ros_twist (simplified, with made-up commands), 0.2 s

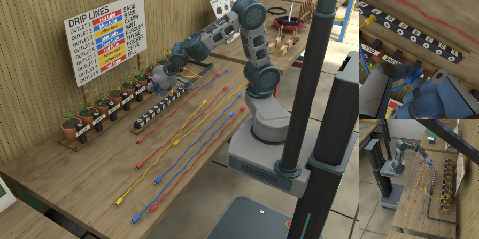R 561 67 176, 57 -11 -82, 31 95 9, 4, tips 0 -24 162, -17 0 123, 0 -1 145, 23 0 94. Base. Camera -228 1054 916, 46 -68 -58, -83 -55 -1

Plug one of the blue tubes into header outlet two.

twist: {linear: {x: 0.029, y: 0.063, z: -0.024}, angular: {x: -0.39, y: -0.74, z: 0.65}}
gripper: {position: 0.000}
thumb: {thumb_x: 0.000, thumb_y: 0.000, thumb_z: 0.000}
index: {index_x: 0.000, index_y: 0.000, index_z: 0.000}
middle: {middle_x: 0.000, middle_y: 0.000, middle_z: 0.000}
ring: {ring_x: 0.000, ring_y: 0.000, ring_z: 0.000}
cmd_vel: {linear: {x: 0.000, y: 0.000}, angular: {z: 0.00}}
